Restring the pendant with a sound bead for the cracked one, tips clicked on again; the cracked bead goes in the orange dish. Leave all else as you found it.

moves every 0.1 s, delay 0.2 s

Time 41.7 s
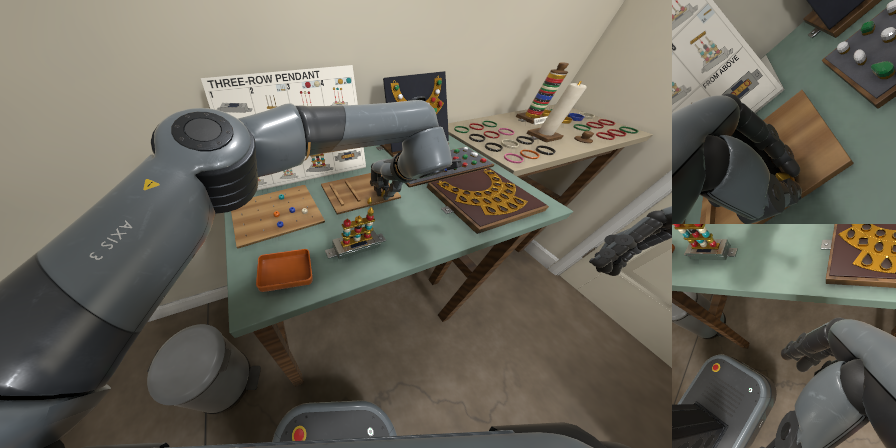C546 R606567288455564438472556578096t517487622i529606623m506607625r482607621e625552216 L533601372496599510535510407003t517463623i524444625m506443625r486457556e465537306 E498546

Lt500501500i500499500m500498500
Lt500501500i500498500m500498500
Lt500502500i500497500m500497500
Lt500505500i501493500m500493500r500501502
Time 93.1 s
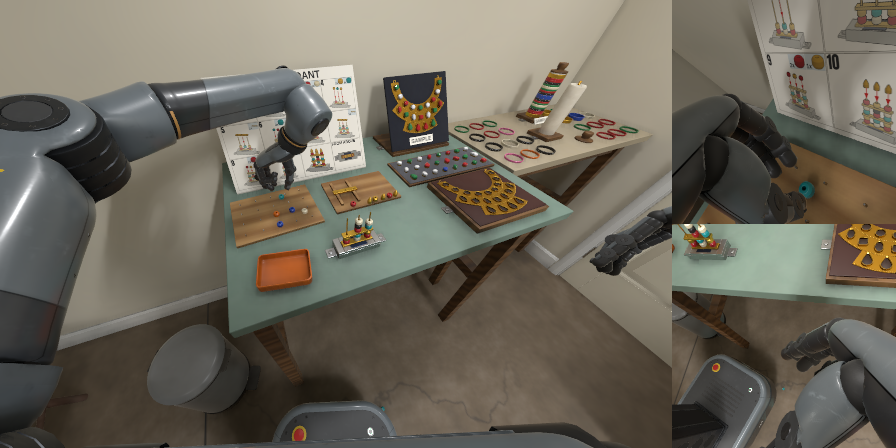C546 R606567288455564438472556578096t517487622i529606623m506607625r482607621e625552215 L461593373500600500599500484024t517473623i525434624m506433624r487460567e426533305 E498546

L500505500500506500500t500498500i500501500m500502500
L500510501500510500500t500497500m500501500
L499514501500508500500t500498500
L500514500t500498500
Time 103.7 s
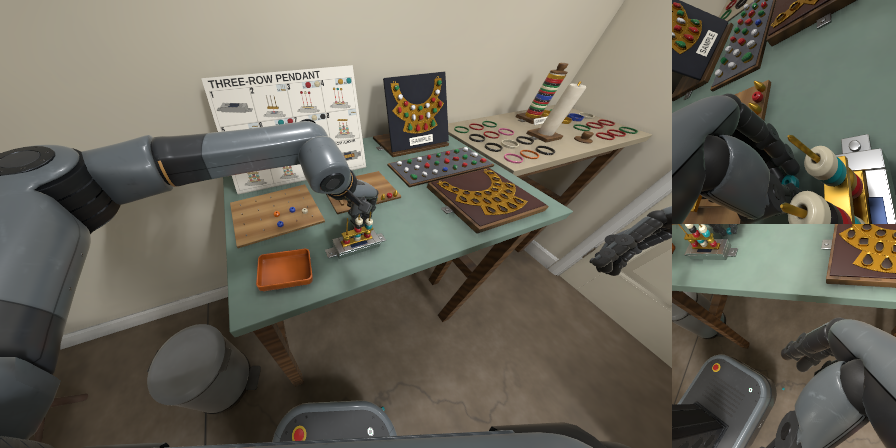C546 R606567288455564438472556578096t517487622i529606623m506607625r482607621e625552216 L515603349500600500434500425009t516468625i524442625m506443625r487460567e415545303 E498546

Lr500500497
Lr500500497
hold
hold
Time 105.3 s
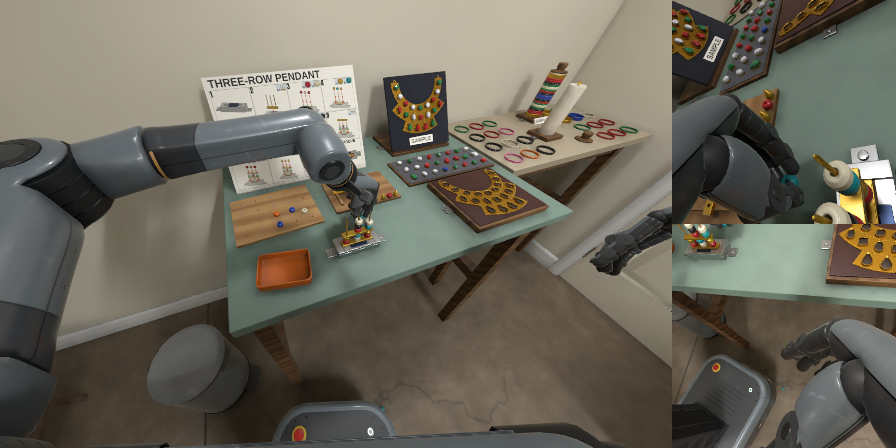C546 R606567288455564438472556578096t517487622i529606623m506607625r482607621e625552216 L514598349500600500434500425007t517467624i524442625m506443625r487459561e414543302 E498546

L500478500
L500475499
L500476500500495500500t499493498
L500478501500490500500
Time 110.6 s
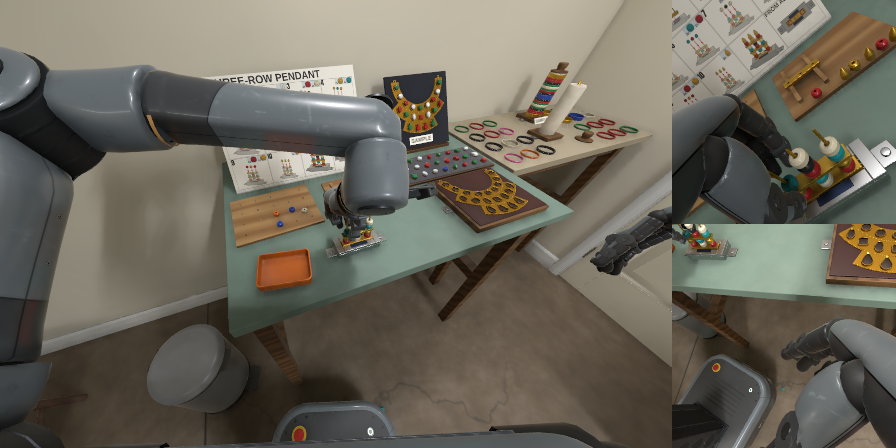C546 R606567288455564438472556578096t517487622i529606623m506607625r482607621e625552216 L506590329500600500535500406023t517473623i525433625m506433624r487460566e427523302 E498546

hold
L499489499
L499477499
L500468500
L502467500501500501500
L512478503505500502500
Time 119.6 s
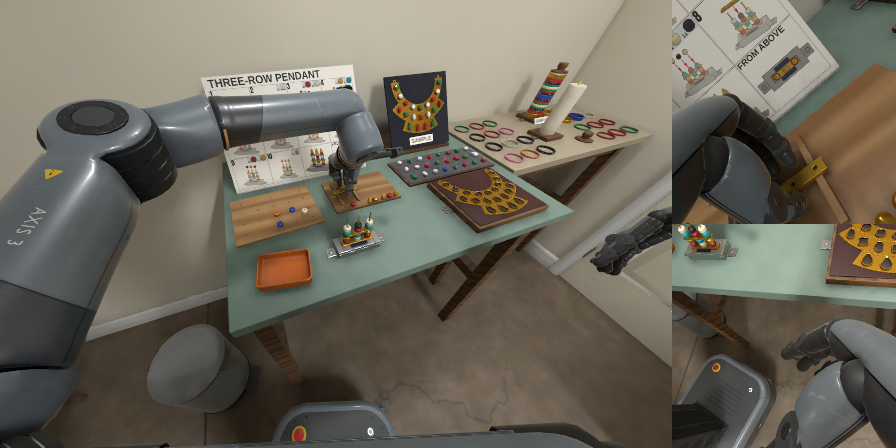C546 R606567288455564438472556578096t517487622i529606623m506607625r482607621e625552216 L506600378498600505530505405023t517473624i525434625m506434625r487460566e438535308 E498546

hold
Lt500497500i500505500m500503500
Lt500495500i499507500m500505500
Li499507500m500505500
Lt501494500i499507499m500505500
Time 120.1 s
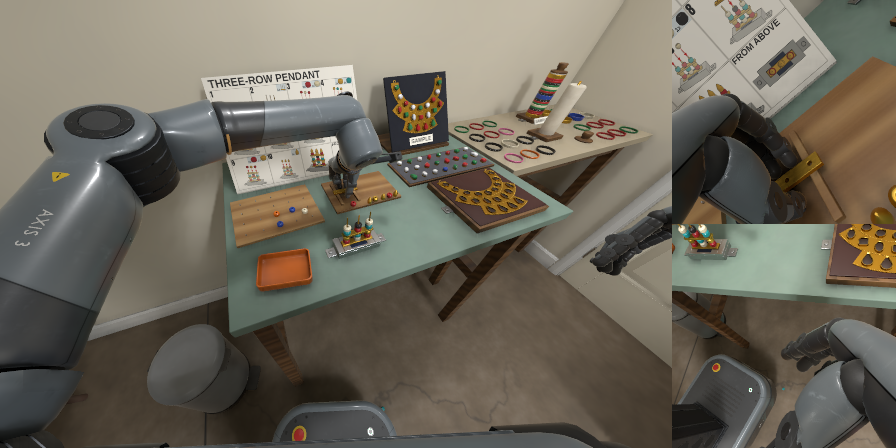C546 R606567288455564438472556578096t517487622i529606623m506607625r482607621e625552216 L506601379498600505530505405020t516472624i525436625m506435625r487460566e438536308 E498546

Lt501494500i499507499m500505500
Lt501499500i500502500m500505500
Lt501497499i500502499m500501499
Lt501492498i500504499m500502499
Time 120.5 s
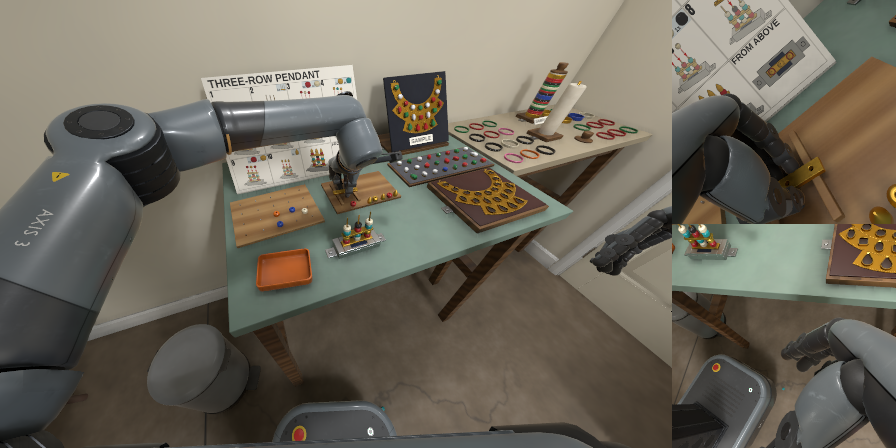C546 R606567288455564438472556578096t517487622i529606623m506607625r482607621e625552216 L506601379499600505530505405011t516469624i524442625m506441625r487460566e438536308 E498546

Lt501488497i500506498m500503498r500500497
Lt501486496i499507498m500504498
Lr500500497
Lm500505498r500500497
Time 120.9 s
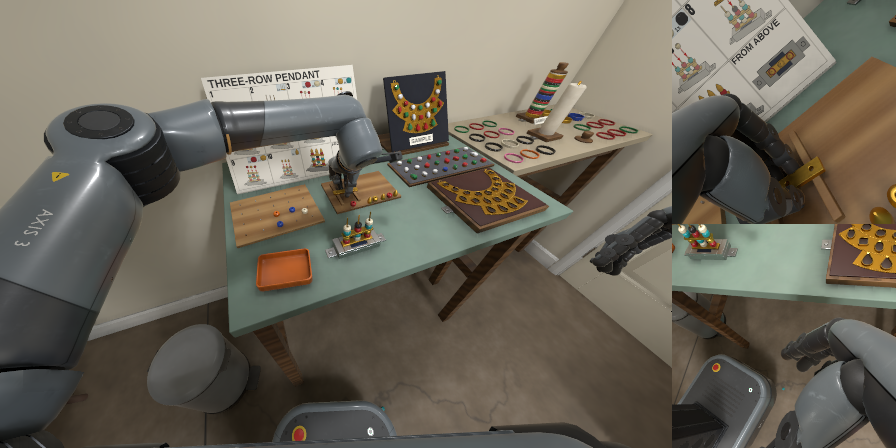C546 R606567288455564438472556578096t517487622i529606623m506607625r482607621e625552216 L506601379499600505530505405010t516468624i524442625m506441625r487460565e438536308 E498546

Lr500500497
Li499508497r500500497
hold
L499500500r500499497
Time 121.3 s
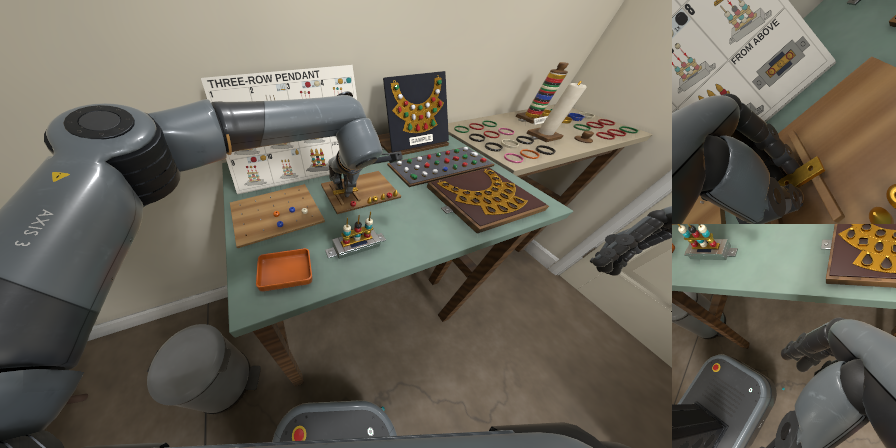C546 R606567288455564438472556578096t517487622i529606623m506607625r482607621e625552216 L506601379499600505530505405010t516468624i524442625m506441625r487460561e438536308 E498546

L499496500
L499490500
L500480498t502487497r500499498
L501472492
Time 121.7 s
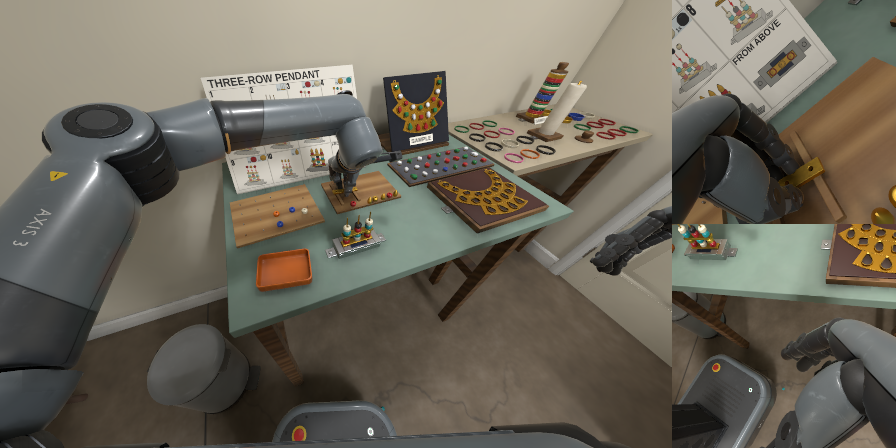C546 R606567288455564438472556578096t517487622i529606623m506607625r482607621e625552216 L506599378498600505530505405009t516468624i524443625m506441625r487459558e438535308 E498546

L503471477
L505473463
L506475454
L506474451499499500500
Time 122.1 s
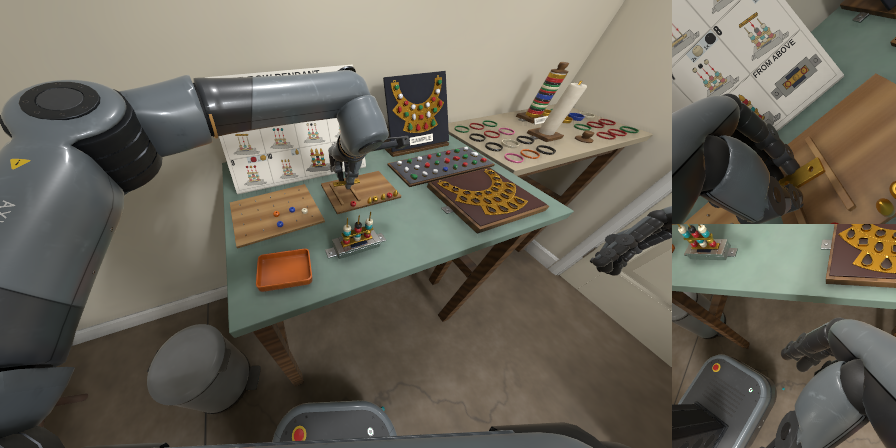C546 R606567288455564438472556578096t517487622i529606623m506607625r482607621e625552216 L507588370499600505530506405010t516468624i524443625m506441625r487458556e434528305 E498546

L506475450
L506476449
L506483449500499500500
L506491451
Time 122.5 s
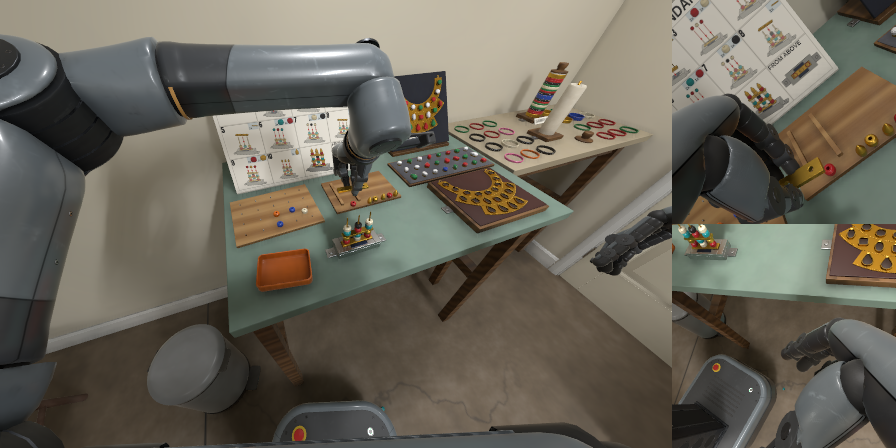C546 R606567288455564438472556578096t517487622i529606623m506607625r482607621e625552216 L510577348499600505530505405010t516468624i524443625m506441625r487458556e431520302 E498546

L505502462499499501500
L503510476
L501509489
L500504497
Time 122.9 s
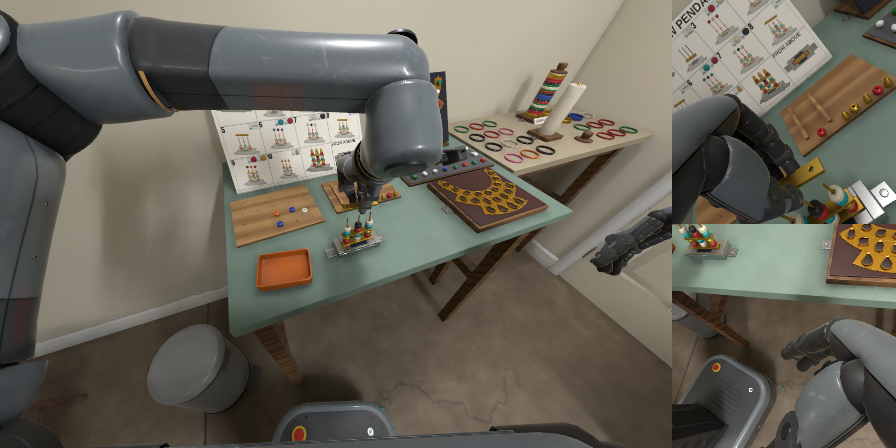C546 R606567288455564438472556578096t517487622i529606623m506607625r482607621e625552216 L512577332498600506531506405010t516468624i524443625m506441625r487458556e432517301 E498546

hold
Lt503487496r500499500
L500500501500499500500
L500501502500495500500
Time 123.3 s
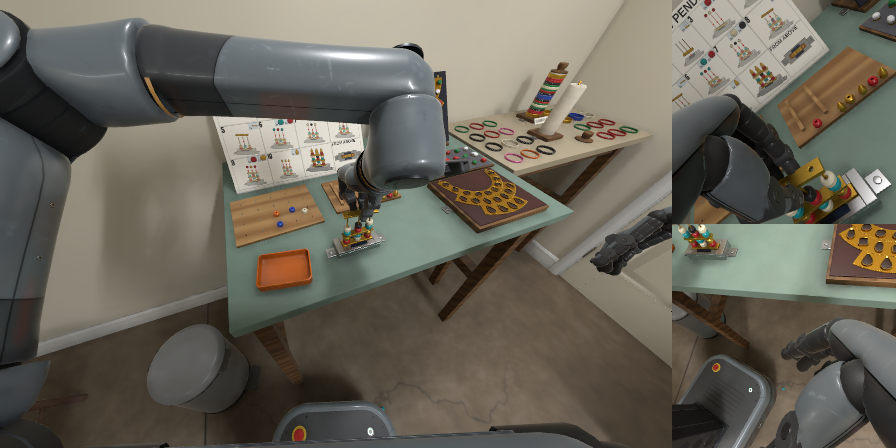C546 R606567288455564438472556578096t517487622i529606623m506607625r482607621e625552216 L512578331498600505532505405010t516468624i524443625m506441625r487458556e432517301 E498546

L499502502500491500500
L500504501500493500500
L500504500
L500504500500499500500
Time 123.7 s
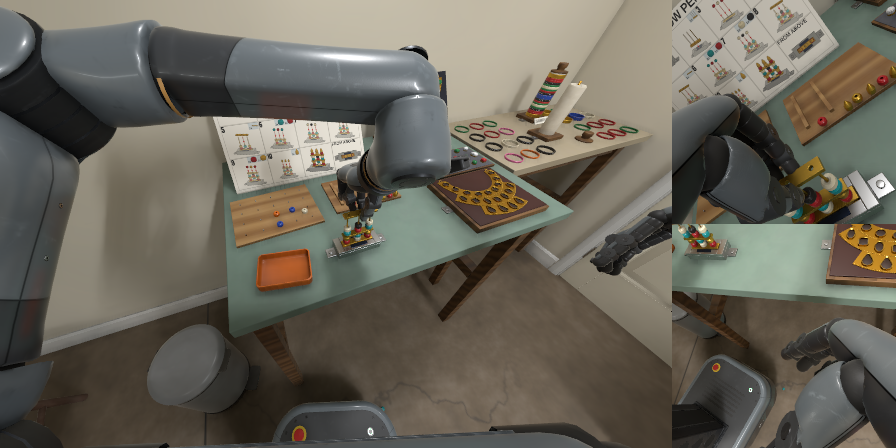C546 R606567288455564438472556578096t517487622i529606623m506607625r482607621e625552216 L512579332498600505540505409009t517468624i524442625m506441625r486457556e435517301 E498546

L499503500
L500502500
hold
hold
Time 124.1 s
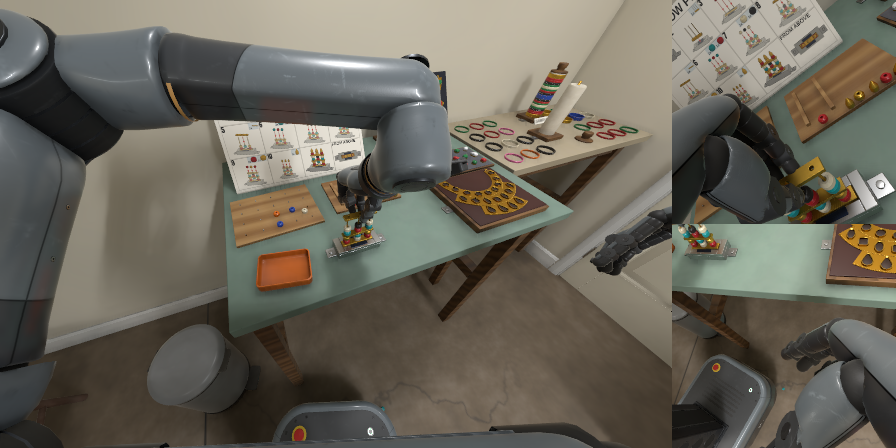C546 R606567288455564438472556578096t517487622i529606623m506607625r482607621e625552216 L511580332497600505541505409009t517468624i524442625m506441624r486457556e435518302 E498546

hold
L500505500
L500510499
L500513499
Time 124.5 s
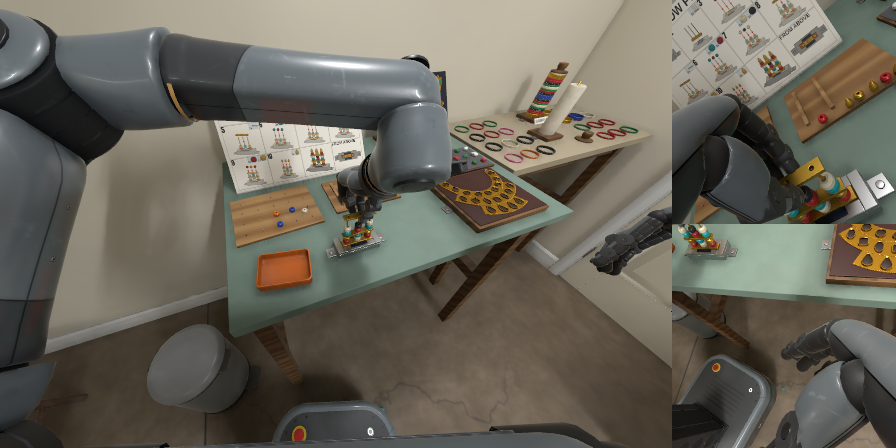C546 R606567288455564438472556578096t517487622i529606623m506607625r482607621e625552216 L512581332497600505541505409009t517468624i524442625m506441624r486457556e435518302 E498546

L500512500
L500507500
hold
hold
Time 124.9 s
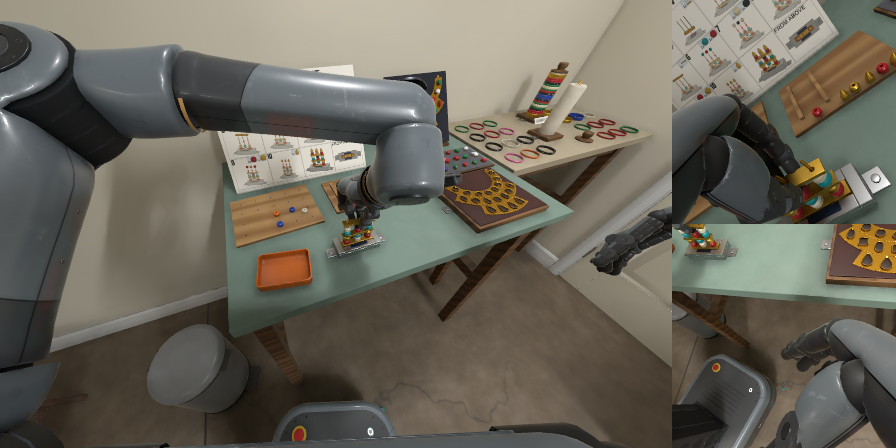C546 R606567288455564438472556578096t517487622i529606623m506607625r482607621e625552216 L511585332497600505541505409009t516467624i524442625m506441625r486457556e436520303 E498546

hold
Lt501492498i500506498m500504498
Lt500498500i500502500m500501500
Lt500501500i500499500m500499500
Lt500501500i500499500m500499500
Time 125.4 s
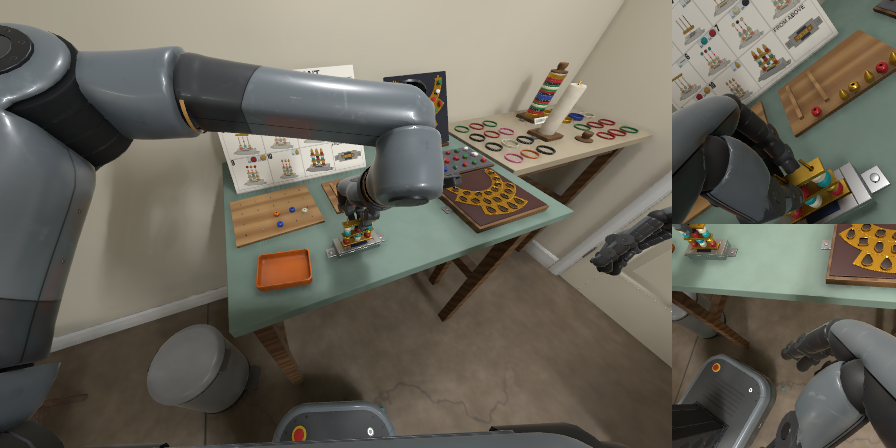C546 R606567288455564438472556578096t517487622i529606623m506607625r482607621e625552216 L511585332497600505541505409010t516468624i524442625m506441625r486457556e436520303 E498546

Lt500502500i500498500m500498500
Lt500502500i500497500m500497500
Lt501505499i501492499m500494499r500501502
Lt501504499r500501505
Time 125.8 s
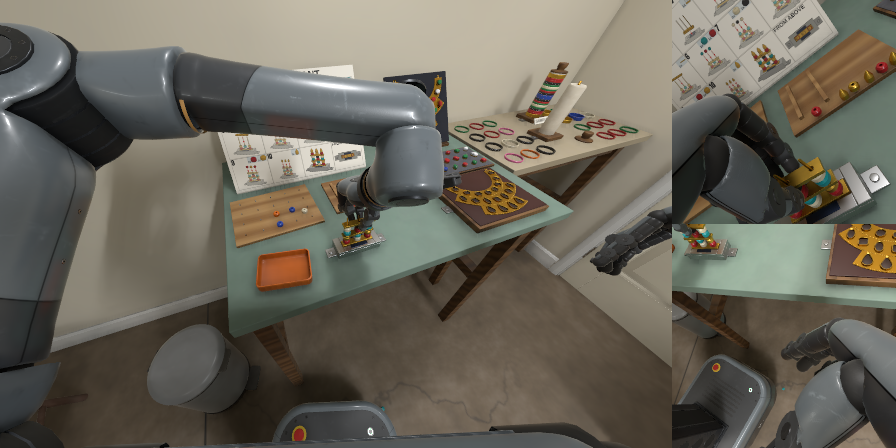C546 R606567288455564438472556578096t517487622i529606623m506607625r482607621e625552216 L512585332497600505541505409015t516470624i525440626m506438625r486457556e436520303 E498546

Lt501502500i500495500r500501505
Li500499500m500499500r500501505
Lr500501505
Lr500501505
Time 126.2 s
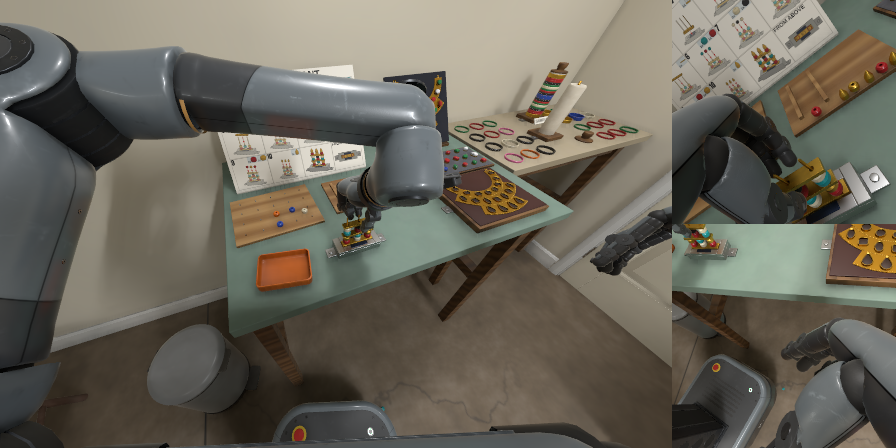C546 R606567288455564438472556578096t517487622i529606623m506607625r482607621e625552216 L512585332497600505541505409024t517474624i525433625m506433624r487458562e436520303 E498546

hold
hold
L500489500
L500478500
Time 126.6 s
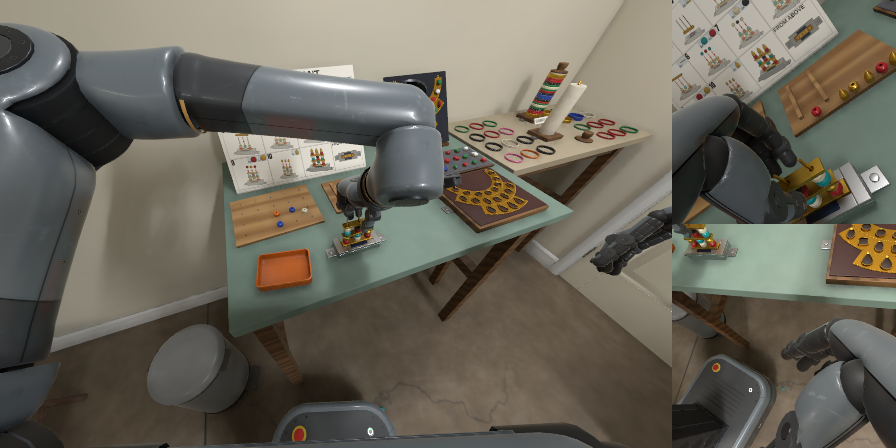C546 R606567288455564438472556578096t517487622i529606623m506607625r482607621e625552216 L512585332497600505541505409024t517473624i525433625m506433624r487459567e436520303 E498546

L503473505
L507477512
L517487525501501501500
L524498537502502501500
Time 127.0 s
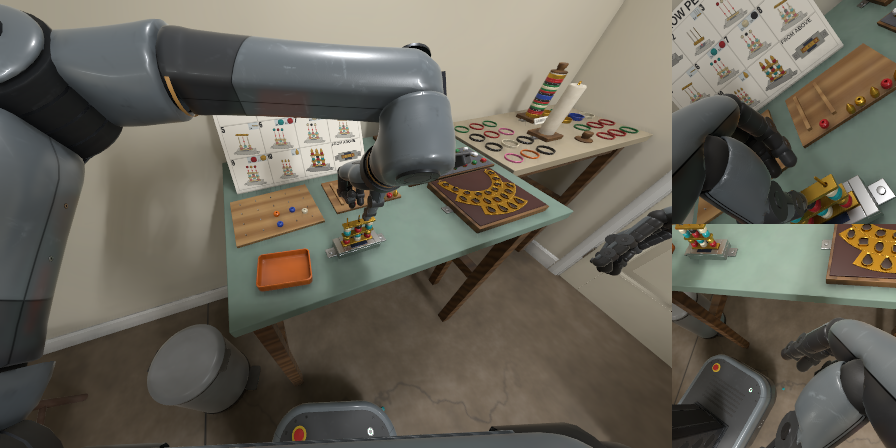C546 R606567288455564438472556578096t517487622i529606623m506607625r482607621e626552216 L513576335497600505541505409024t517473624i525433625m506433624r487459567e437517301 E498546

L527510543502502500500
L527518543502502500500
L526522542502502500500
L526524540502502500500
